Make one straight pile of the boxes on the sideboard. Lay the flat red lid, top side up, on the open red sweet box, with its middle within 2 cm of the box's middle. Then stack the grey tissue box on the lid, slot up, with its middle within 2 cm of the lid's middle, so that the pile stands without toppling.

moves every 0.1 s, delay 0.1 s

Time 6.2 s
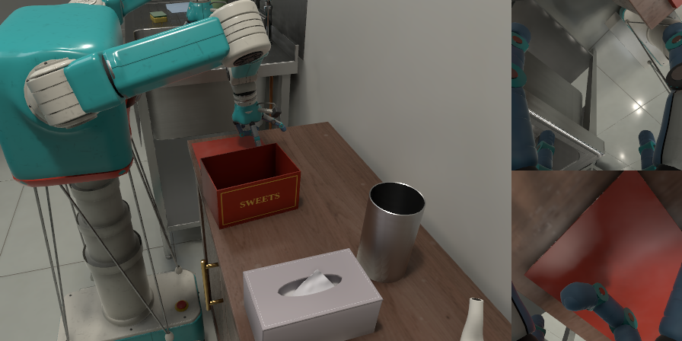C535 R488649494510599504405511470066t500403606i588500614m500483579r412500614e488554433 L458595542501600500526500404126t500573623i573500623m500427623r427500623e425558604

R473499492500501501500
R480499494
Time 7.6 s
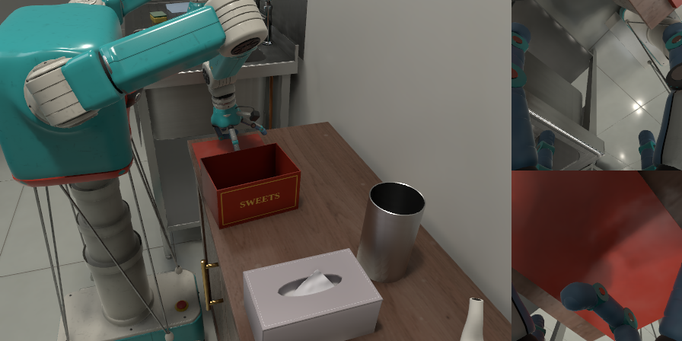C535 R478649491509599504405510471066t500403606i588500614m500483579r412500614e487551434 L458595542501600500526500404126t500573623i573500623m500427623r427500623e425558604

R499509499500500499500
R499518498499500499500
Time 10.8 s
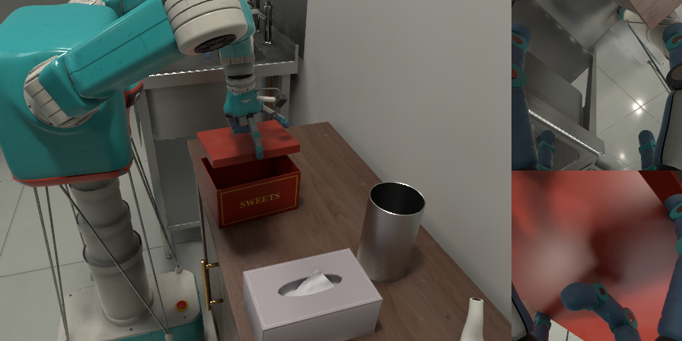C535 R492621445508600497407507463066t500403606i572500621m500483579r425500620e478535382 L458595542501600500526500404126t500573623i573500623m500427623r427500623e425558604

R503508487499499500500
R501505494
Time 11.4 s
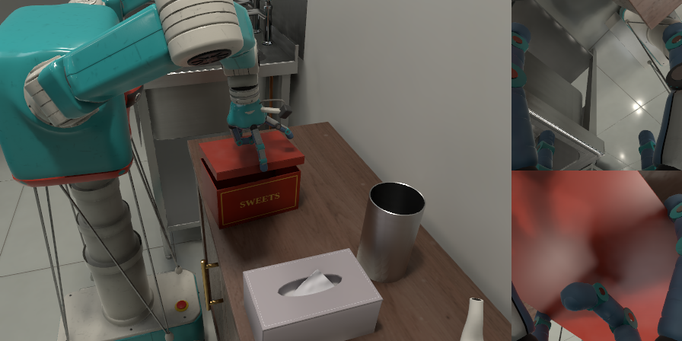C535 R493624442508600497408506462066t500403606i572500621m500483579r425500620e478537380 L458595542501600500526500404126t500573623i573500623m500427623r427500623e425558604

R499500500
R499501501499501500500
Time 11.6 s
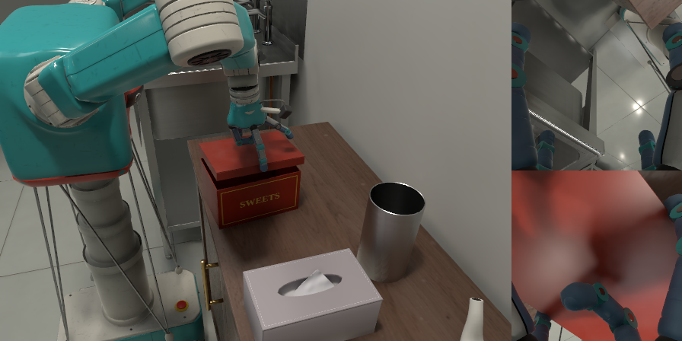C535 R493624442508600497408506462066t500403606i572500621m500483579r425500620e478537380 L458595542501600500526500404126t500573623i573500623m500427623r427500623e425558604

R500503501
R500503500
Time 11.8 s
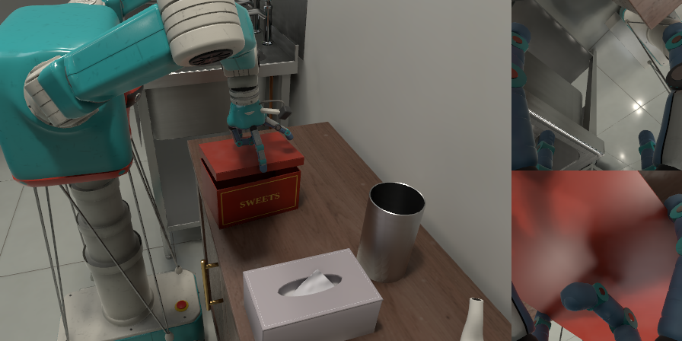C535 R493625442508600496407506463066t500403606i572500621m500483579r425500620e479537381 L458595542501600500526500404126t500573623i573500623m500427623r427500623e425558604

R499503499
R498503498
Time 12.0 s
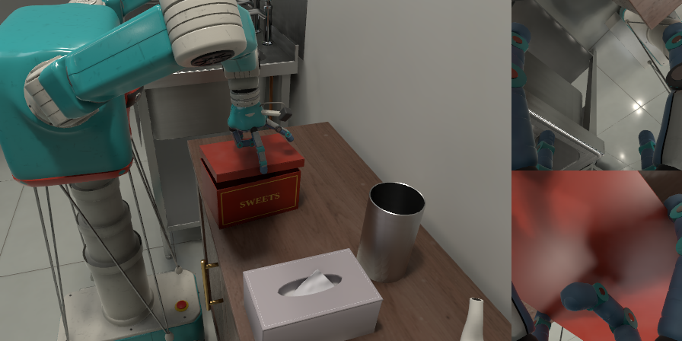C535 R493626442508600496407506463066t500403606i572500621m500483579r425500620e479538381 L458595542501600500526500404126t500573623i573500623m500427623r427500623e425558604

R498502497
R497501495
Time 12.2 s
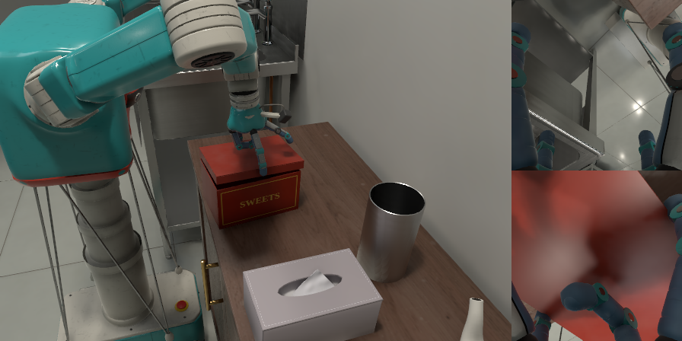C535 R493627441508600496407506463066t500403606i572500621m500483579r425500620e480538381 L458595542501600500526500404126t500573623i573500623m500427623r427500623e425558604

R497500494
R497500495
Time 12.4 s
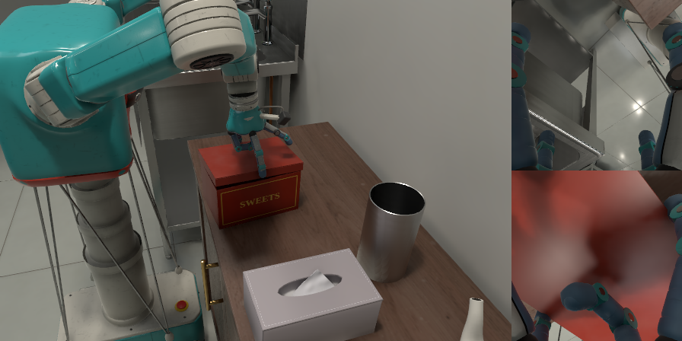C535 R492627440508600496407506463066t500403606i572500621m500483579r425500620e479538380 L458595542501600500526500404126t500573623i573500623m500427623r427500623e425558604

R498501497502500500500
R498503498504500499500
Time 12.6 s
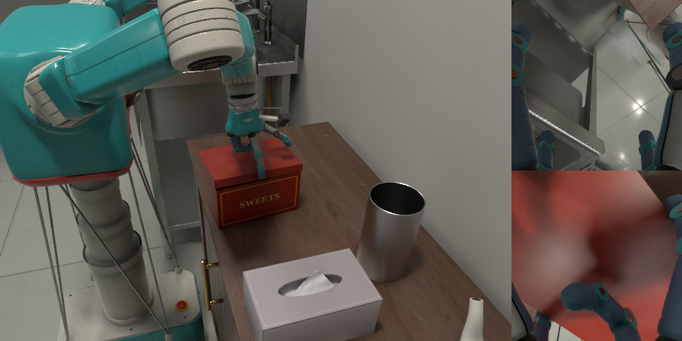C535 R492628439508600496407506463066t500403606i572500621m500483579r424500620e479539379 L458595542501600500526500404126t500573623i573500623m500427623r427500623e425558604

R499503498505500499500
R499503499505500499500
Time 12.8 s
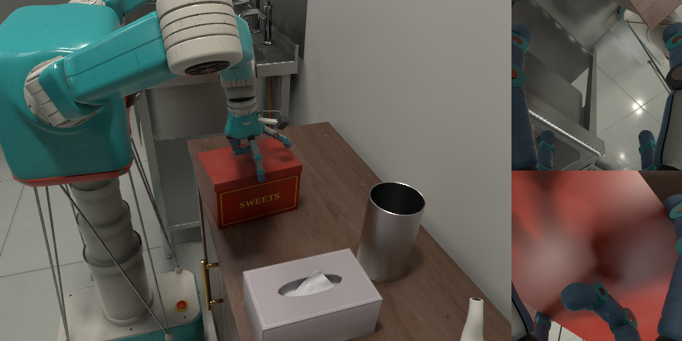C535 R492629439509600501407508463066t500403606i572500621m500483579r424500620e478540376 L458595542501600500526500404126t500573623i573500623m500427623r427500623e425558604

R499504500
R500504501
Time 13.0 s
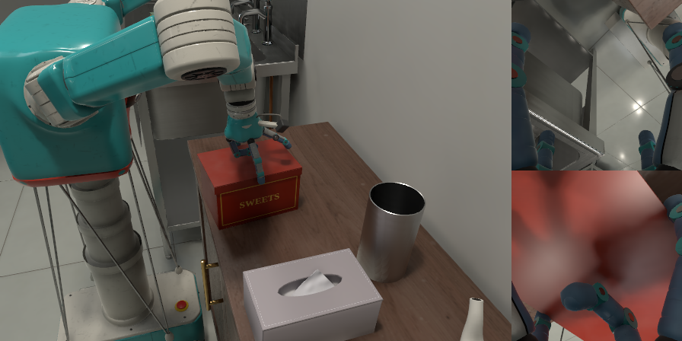C535 R492630439509600503407510463066t500403606i572500621m500483579r424500620e478541375 L458595542501600500526500404126t500573623i573500623m500427623r427500623e425558604

R500504501
R500504500
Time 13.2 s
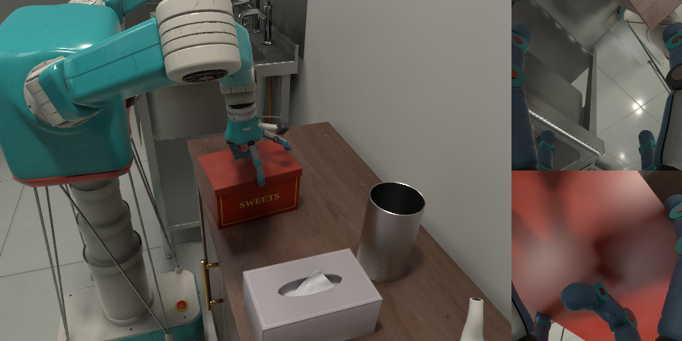C535 R492631439509600503407510463066t500403606i572500621m500483579r424500620e478541375 L458595542501600500526500404126t500573623i573500623m500427623r427500623e425558604

R499504500
R499504500
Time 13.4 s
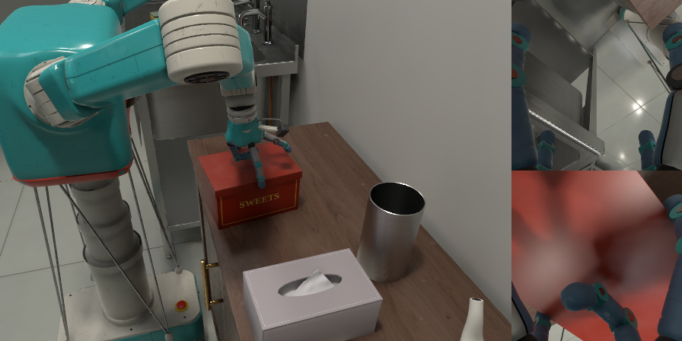C535 R492632439509600503407510463066t500403606i572500621m500483579r424500620e479542376 L458595542501600500526500404126t500573623i573500623m500427623r427500623e425558604

R499498500
hold
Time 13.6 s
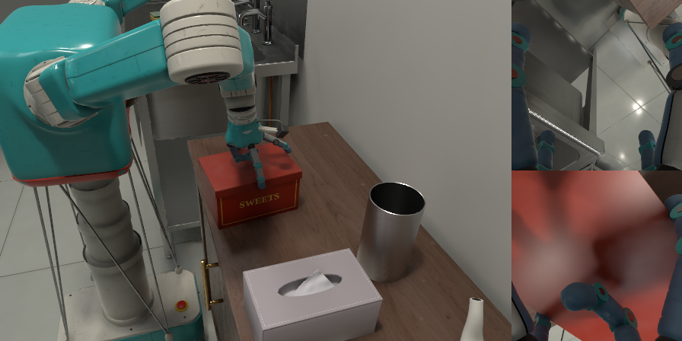C535 R492633439510599503407510464066t500403606i572500621m500483579r424500620e479542376 L458595542501600500526500404126t500573623i573500623m500427623r427500623e425558604

hold
hold
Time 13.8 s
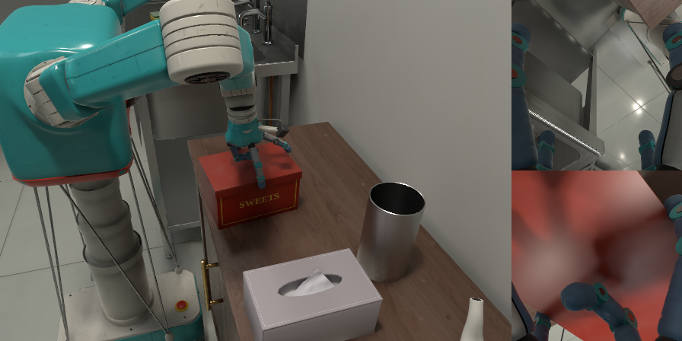C535 R492632439509600503407510463066t500403606i572500621m500483579r424500620e479542376 L458595542501600500526500404126t500573623i573500623m500427623r427500623e425558604

hold
hold
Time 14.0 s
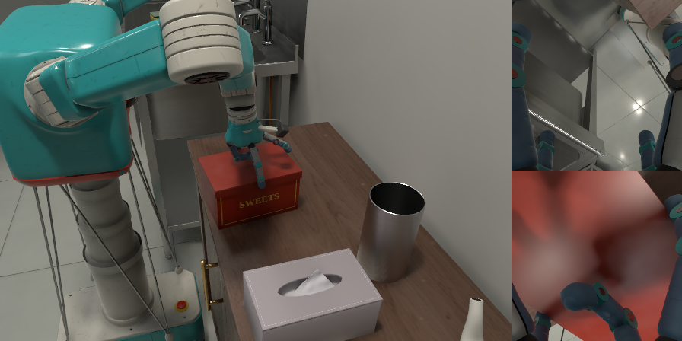C535 R492632439509600503407510463066t500403606i572500621m500483579r424500620e479542376 L458595542501600500526500404126t500573623i573500623m500427623r427500623e425558604

Ri497500501r501500500
Ri515500492r487500493
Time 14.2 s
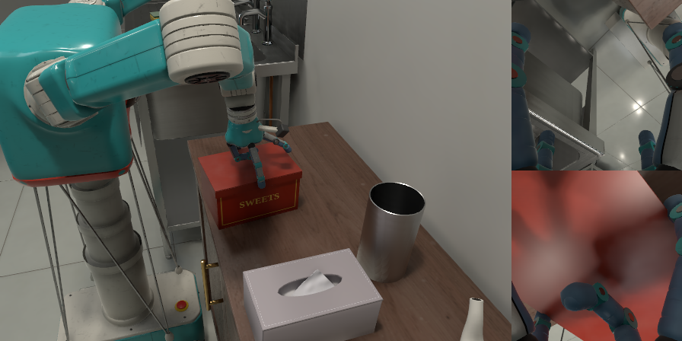C535 R492632439509600503407510463066t500403606i572500621m500483579r424500620e479542376 L458595542501600500526500404126t500573623i573500623m500427623r427500623e425558604

Ri518500491r486500492
Ri516500491r488500493
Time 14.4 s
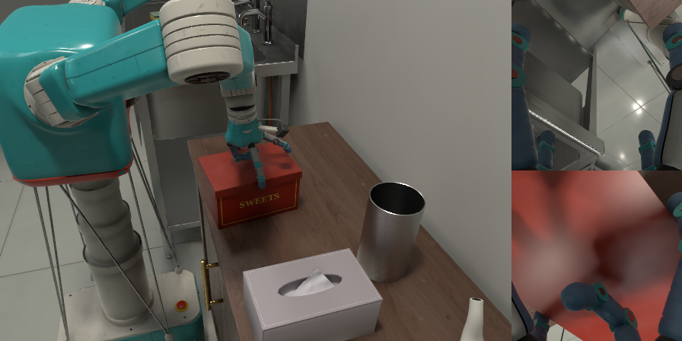C535 R492632439509600503407510463066t500403606i578500618m500483579r418500617e479542376 L458595542501600500526500404126t500573623i573500623m500427623r427500623e425558604

Ri506500497r497500498
Ri498500502r503500503
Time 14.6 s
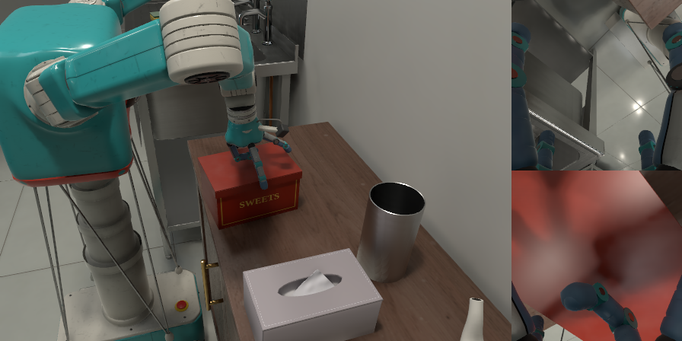C535 R492632439509600503407510463066t500403606i589500613m500483579r411500613e479542376 L458595542501600500526500404126t500573623i573500623m500427623r427500623e425558604

Ri496500504r505500504
Ri496500504r504500504
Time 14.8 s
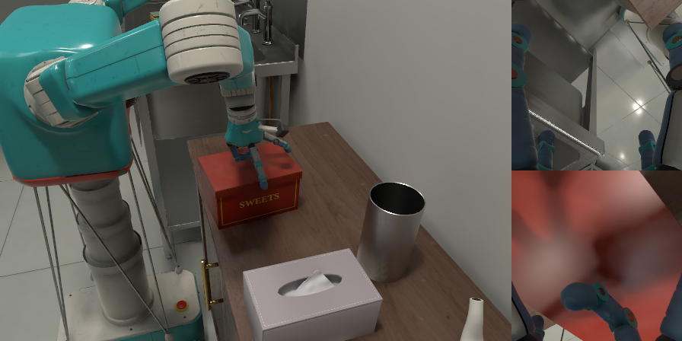C535 R492632439509600503407510463066t500403606i587500615m500483579r413500615e479542376 L458595542501600500526500404126t500573623i573500623m500427623r427500623e425558604

hold
hold
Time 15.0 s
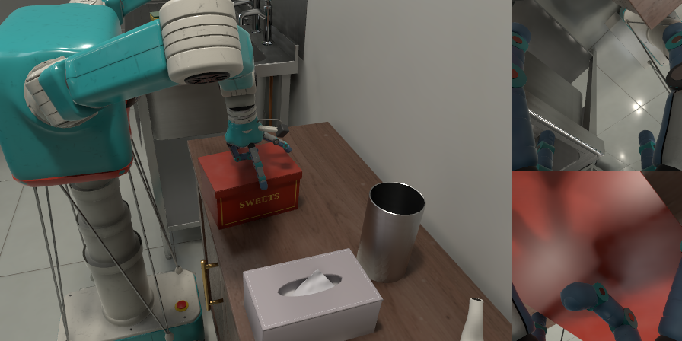C535 R492632439509600503407510463066t500403606i585500617m500483579r415500617e479542376 L458595542501600500526500404126t500573623i573500623m500427623r427500623e425558604

R500487497
R501475492i499500500
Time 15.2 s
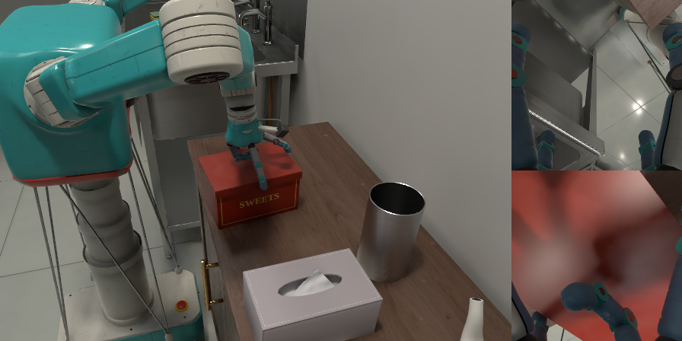C535 R492630439509600503407510464066t500403606i585500617m500483579r415500617e478541375 L458595542501600500526500404126t500573623i573500623m500427623r427500623e425558604

R505469480
R510471467501501500500
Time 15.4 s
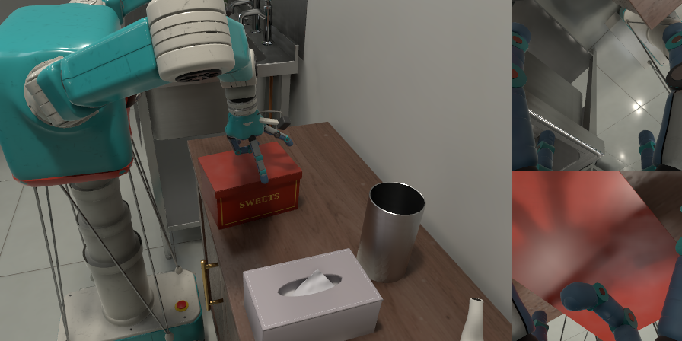C535 R493624435510599503407510463066t500403606i584500617m500483579r416500617e474539369 L458595542501600500526500404126t500573623i573500623m500427623r427500623e425558604

R514480457501502500500
R514491452
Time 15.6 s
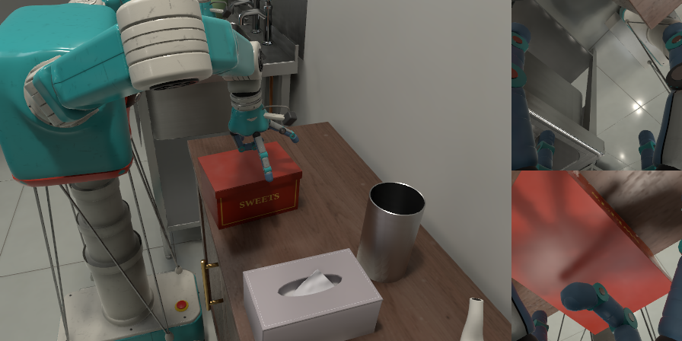C535 R495620429510599504407511465066t500403606i584500617m500483579r416500617e470540364 L458595542501600500526500404126t500573623i573500623m500427623r427500623e425558604

R515498450499501500500e472510469
R516501450499502500500e474510474
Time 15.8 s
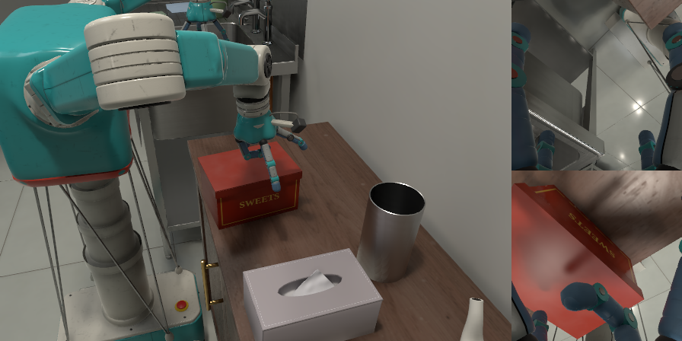C535 R500619415510599504407510466066t500403606i584500617m500483579r416500617e461543353 L458595542501600500526500404126t500573623i573500623m500427623r427500623e425558604

R516502451500502500500e476513477
R515503451e477512480
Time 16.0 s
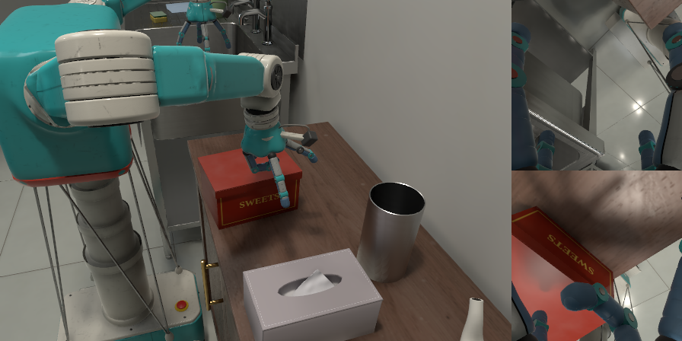C535 R504620404510599504406510467066t500403606i584500617m500483579r416500617e455546347 L458595542501600500526500404126t500573623i573500623m500427623r427500623e425558604

R515502451500501500500
R516502451500502500500
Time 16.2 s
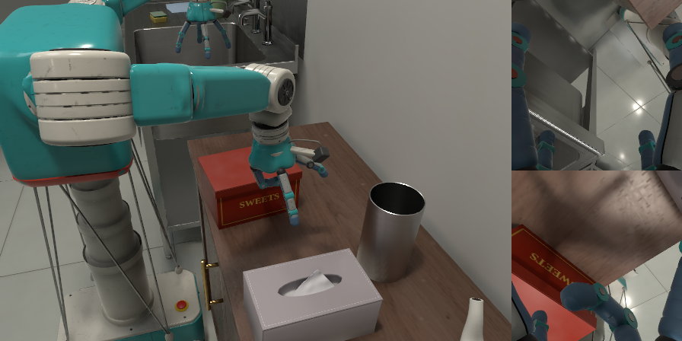C535 R507620393510599504406510468066t500403606i584500617m500483579r416500617e450548344 L458595542501600500526500404126t500573623i573500623m500427623r427500623e425558604

R516502451
R515503451499502499500
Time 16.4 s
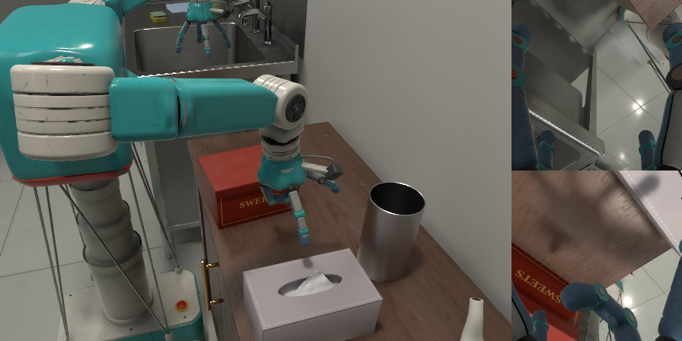C535 R511621382509599504405510469066t500403606i584500617m500483579r416500617e447550341 L458595542501600500526500404126t500573623i573500623m500427623r427500623e425558604

R515507452
R514511455500501500500
